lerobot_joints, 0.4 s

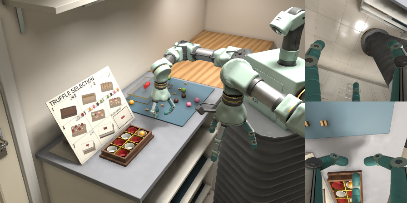R joints 61 75 -63 124 -135 113 97, 371 -380 925, 1 0 -100, -6 100 0, 37, tips 0 -27 132, 23 13 133, -23 13 133. L joints 114 43 -85 113 -111 128 -62, 408 192 1159, 0 0 -100, 0 -100 0, 142, tips 0 82 147, 71 -41 147, -71 -41 147. Torso joints 379. Base. Camera 946 860 1786, -34 -79 -50, -92 40 0
{"right_j1.pos": 60.7, "right_j2.pos": 74.6, "right_j3.pos": -63.4, "right_j4.pos": 123.6, "right_j5.pos": -134.7, "right_j6.pos": 112.6, "right_j7.pos": 96.9, "right_grip.pos": 26, "right_thumb_x.pos": 0.0, "right_thumb_y.pos": -26.7, "right_thumb_z.pos": 132.4, "right_index_x.pos": 23.1, "right_index_y.pos": 13.2, "right_index_z.pos": 132.6, "right_middle_x.pos": -22.9, "right_middle_y.pos": 13.0, "right_middle_z.pos": 132.6, "left_j1.pos": 114.1, "left_j2.pos": 42.9, "left_j3.pos": -84.7, "left_j4.pos": 112.7, "left_j5.pos": -110.8, "left_j6.pos": 128.4, "left_j7.pos": -62.4, "left_grip.pos": 100, "left_thumb_x.pos": 0.0, "left_thumb_y.pos": 82.0, "left_thumb_z.pos": 146.6, "left_index_x.pos": 71.1, "left_index_y.pos": -41.1, "left_index_z.pos": 146.5, "left_middle_x.pos": -71.1, "left_middle_y.pos": -41.0, "left_middle_z.pos": 146.5, "t1.pos": 379.5, "forward.pos": 0.0, "left.pos": 0.0, "turn_left.pos": 0.0}

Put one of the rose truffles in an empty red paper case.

{"right_j1.pos": 51.8, "right_j2.pos": 98.3, "right_j3.pos": -65.5, "right_j4.pos": 135.8, "right_j5.pos": -123.4, "right_j6.pos": 91.5, "right_j7.pos": 89.6, "right_grip.pos": 27, "right_thumb_x.pos": 0.0, "right_thumb_y.pos": -26.7, "right_thumb_z.pos": 132.4, "right_index_x.pos": 23.6, "right_index_y.pos": 13.3, "right_index_z.pos": 132.2, "right_middle_x.pos": -23.1, "right_middle_y.pos": 13.1, "right_middle_z.pos": 132.7, "left_j1.pos": 114.1, "left_j2.pos": 42.8, "left_j3.pos": -84.8, "left_j4.pos": 112.7, "left_j5.pos": -110.9, "left_j6.pos": 128.4, "left_j7.pos": -62.5, "left_grip.pos": 100, "left_thumb_x.pos": 0.0, "left_thumb_y.pos": 82.0, "left_thumb_z.pos": 146.6, "left_index_x.pos": 71.1, "left_index_y.pos": -41.1, "left_index_z.pos": 146.5, "left_middle_x.pos": -71.1, "left_middle_y.pos": -41.0, "left_middle_z.pos": 146.5, "t1.pos": 379.5, "forward.pos": 0.2, "left.pos": 0.1, "turn_left.pos": 0.0}
